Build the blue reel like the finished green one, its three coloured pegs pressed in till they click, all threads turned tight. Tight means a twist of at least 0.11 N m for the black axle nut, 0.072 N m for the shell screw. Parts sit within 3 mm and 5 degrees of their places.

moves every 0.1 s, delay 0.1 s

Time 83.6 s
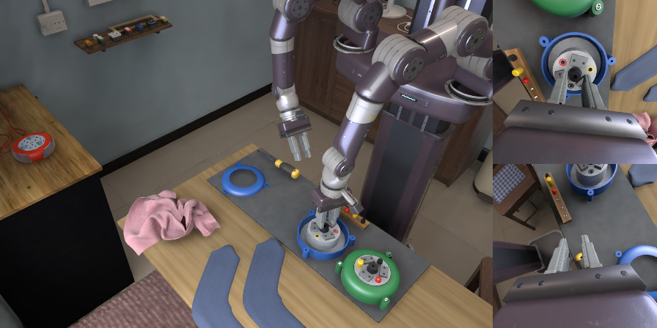C542 R554717496529579446412500453027e540602528 L564721439500600498408499461029e589599453

R540503459 L537470490488492498500
R541503459 L549476487485489497500
R541504458 L556483485483488497500
R541506458 L559488484481488498500
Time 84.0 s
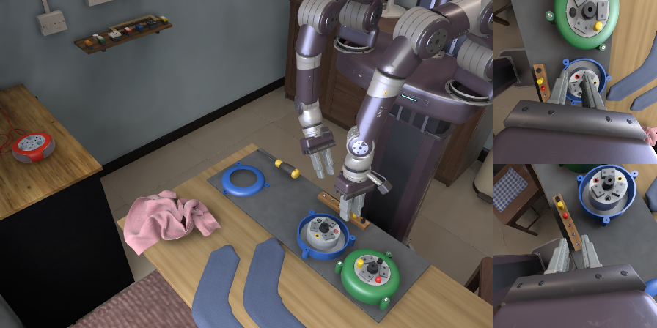C542 R571719477528579446412500453027e557604511 L583710434505597477414493449029e602589458

R539509460 L560492484481488499500
R533511465 L559494484483489499500e537504511
R524512475 L554494485485492500500
R514510485 L547494488488494500500e520498500
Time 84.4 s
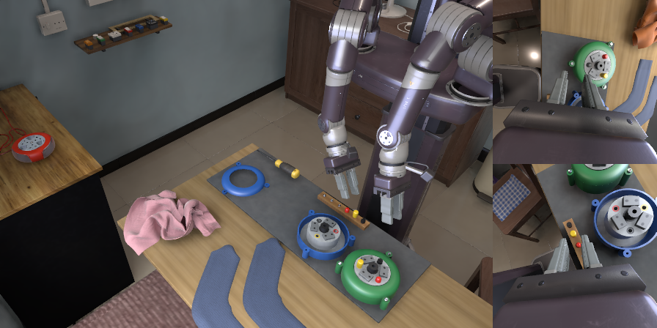C542 R585723463528579446412500453027e570608502 L606708428510590457422480440029e616590464

R506504494 L536494493493496500500e508495494
L522495496497498499500
L511497499498499499500
hold
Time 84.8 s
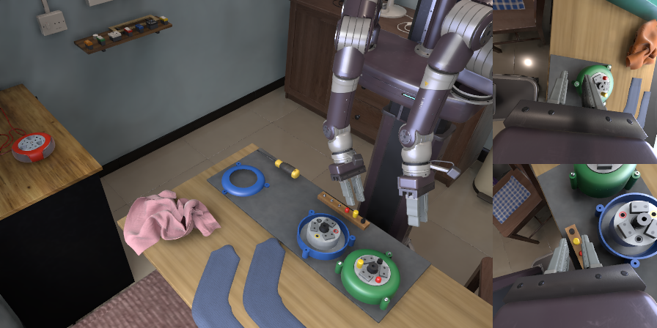C542 R587725460529579446412500453027e573611500 L619706424512586450425475439029e624588463

L501499501
hold
R501500500
R501502499
R502503498
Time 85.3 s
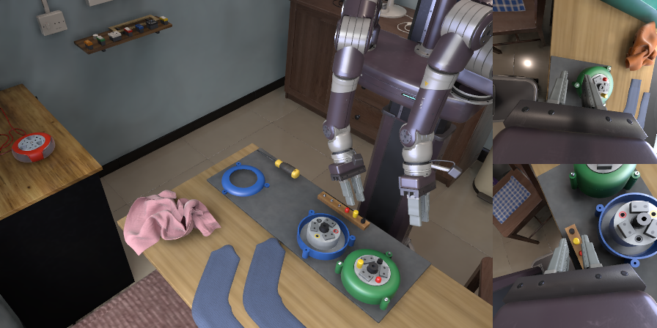C542 R587726459529579446412500453027e573612500 L619706424512585449425475439029e623588463

R502503498
R502503498
R502504498
R502504498501500500500
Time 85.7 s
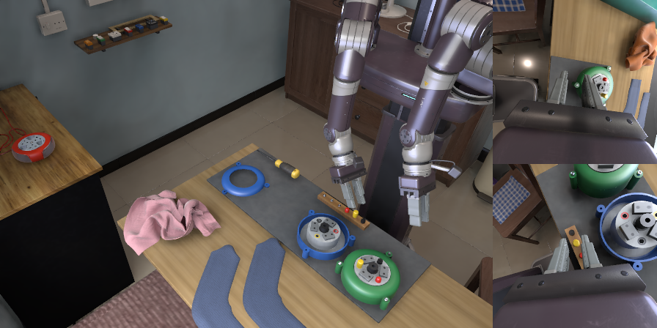C542 R588727458529579446412500453027e574613499 L619706424512585449425475439029e623588463

R502503498
R502503498
R501504499
R501504500
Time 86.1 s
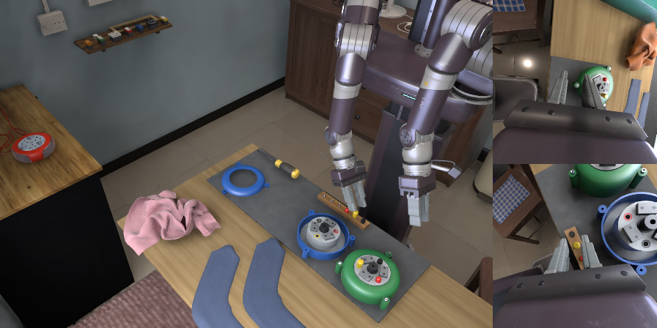C542 R589729457529580447412500453027e575615498 L619706424512585449425475439029e623588463

R501504500
R501504499
R501504500
R501504500
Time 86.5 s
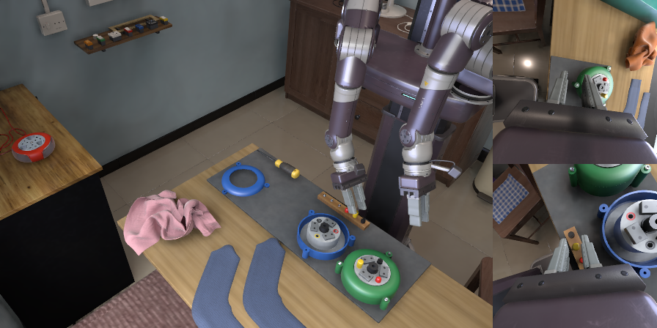C542 R589732456529580447412501453027e575618498 L619706424512585449425475439029e623588463

R501505500
R501504500
hold
R500500501
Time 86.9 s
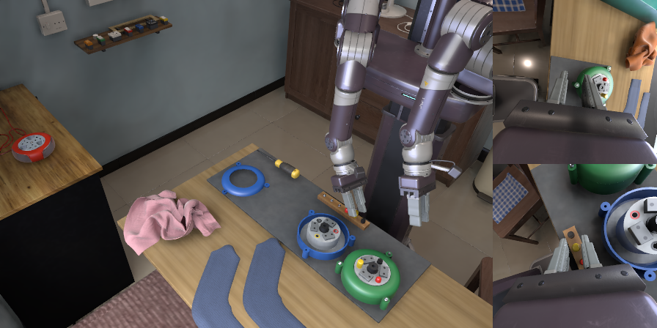C542 R590734456529580447412500453027e576619497 L619706424512585449425475439029e623588463

hold
hold
R500499501500500500481
hold
hold
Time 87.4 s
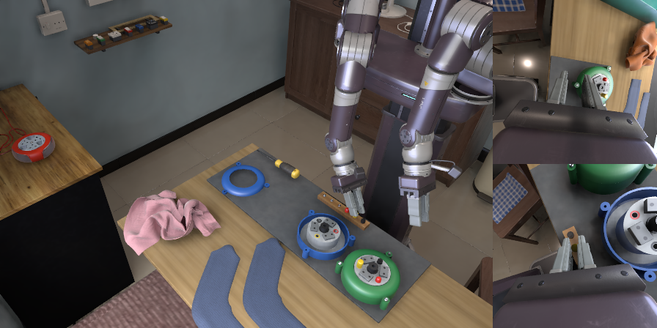C542 R589734456529580447412501453014e575620497 L619706424512585449425475439029e623588463

hold
R501495501
R501484501
R500472501
R497466499500501500500
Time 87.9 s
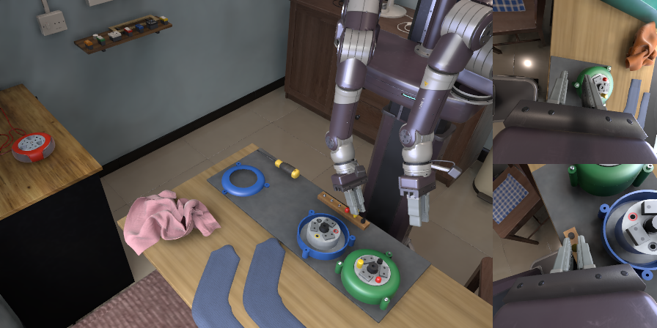C542 R590729456528580447412500453014e576613498 L619706424512585449425475439029e623588463

R492464495500503500500
R483463487500507500500
R473465480501511501500
R465474473501515501500
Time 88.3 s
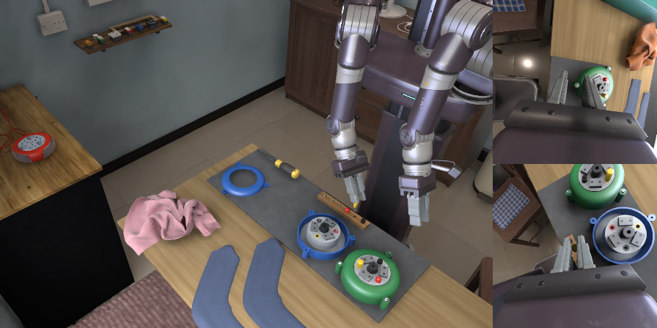C542 R584713452524580445408500460014e574598500 L619706424512585449425475439029e623588463

R460486470500517500500
R457499468499517500500
R458509469499516501500
R465517475499512501500
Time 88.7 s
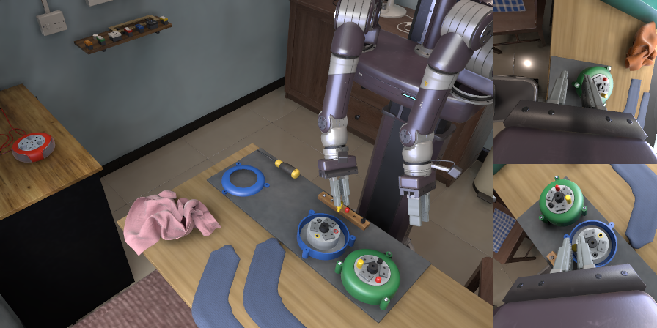C542 R566710438510580441401500484014e569600497 L619706424512585449425475439029e623588463

R474521482499509501500
R484519489
R491514495499502500500
R496507498499501500500
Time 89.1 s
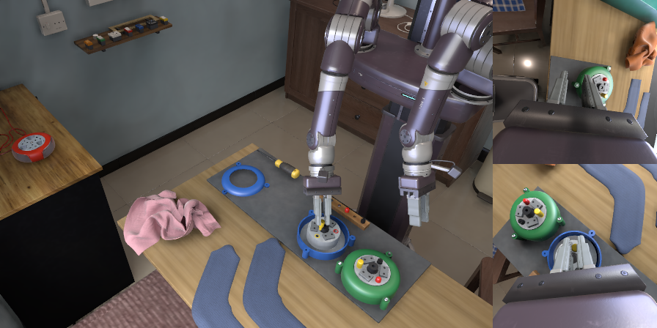C542 R556718431503580440400500494014e565610494 L619706424512585449425475439029e623588463

R500502501
hold
hold
R500500501
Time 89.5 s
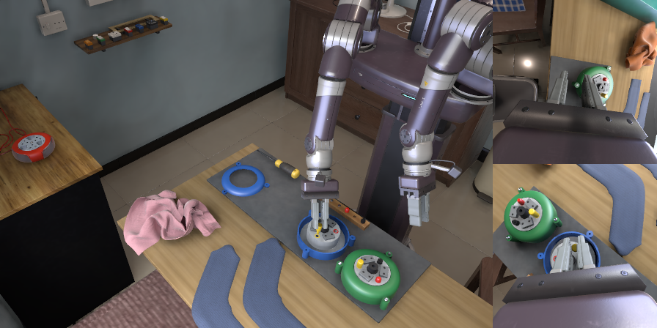C542 R556719430503579439400500495014e565611494 L619706424512585449425475439029e623588463

R500502501
R500504501
R500505501
R500504501
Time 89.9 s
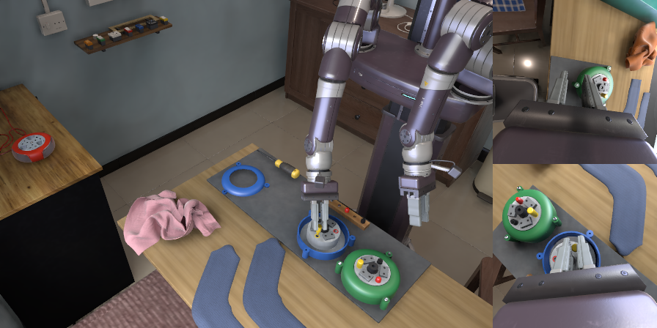C542 R555721430503579439400500495014e565613494 L619706424512585449425475439029e623588463

R500503501
R501503501
R501502501
R500501501
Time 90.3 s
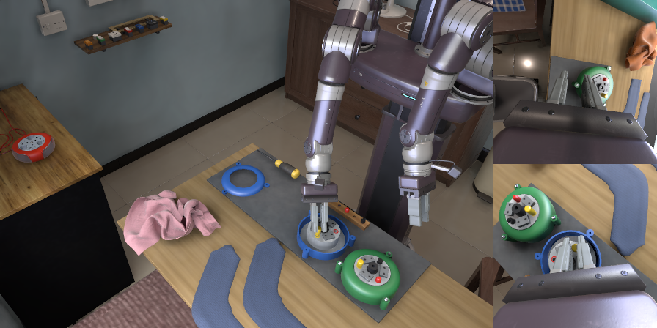C542 R556723430503579439400500495014e565615494 L619706424512585449425475439029e623588463

R500501502
R500502501
R500503501
R501504501
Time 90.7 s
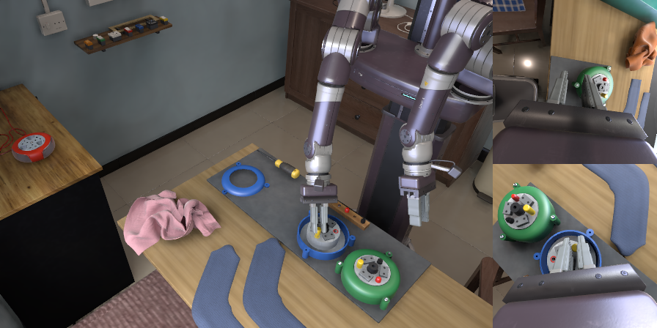C542 R555724430503579439400500495014e565616494 L619706424512585449425475439029e623588463

R500499501
hold
hold
R501499501
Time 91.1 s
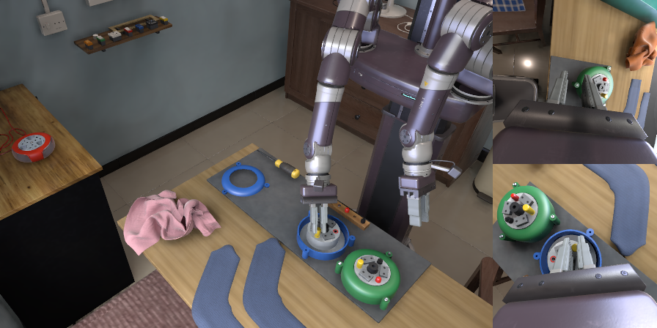C542 R555724430503580439400500495014e565616493 L619706424512585449425475439029e623588463

hold
hold
R501499501500500500510
R501499501500500500507
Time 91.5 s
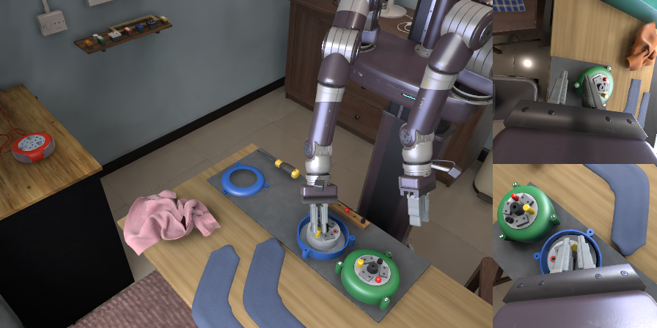C542 R556724430503579439400500495016e565616494 L619706424512585449425475439029e623588463

hold
hold
R500497501
R500487502
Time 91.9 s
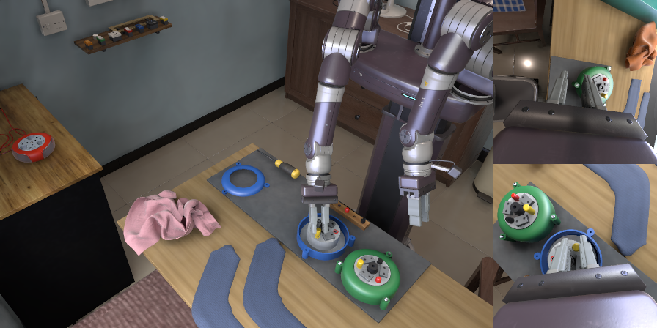C542 R556724430503579439400500495021e565615494 L619706424512585449425475439029e623588463

R500478502
R500483501e503488507
R501493501
hold
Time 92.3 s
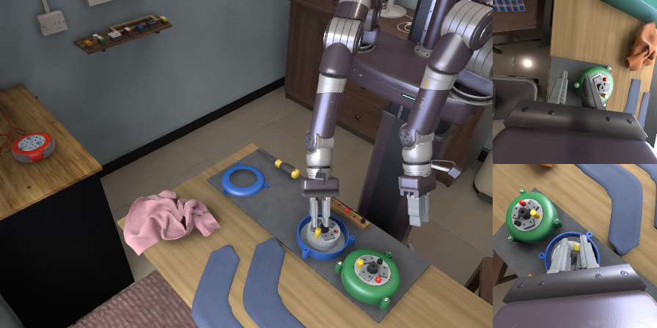C542 R556717431503579439400500495021e566610496 L619706424512585449425475439029e623588463

hold
hold
hold
hold
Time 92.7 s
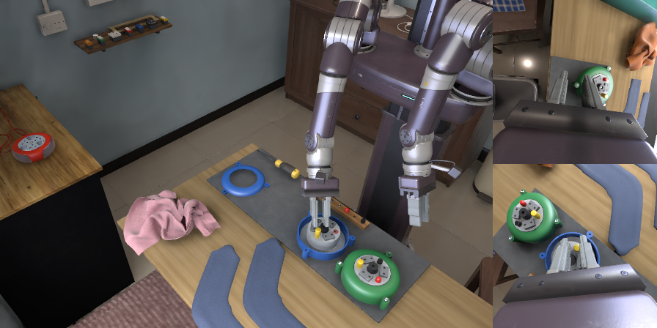C542 R556717431503579439400500495021e566610496 L619706424512585449425475439029e623588463

hold
R501500501502500500479
R501502502508498501500
R500503503514496503500
R500503503517496503500e500490479
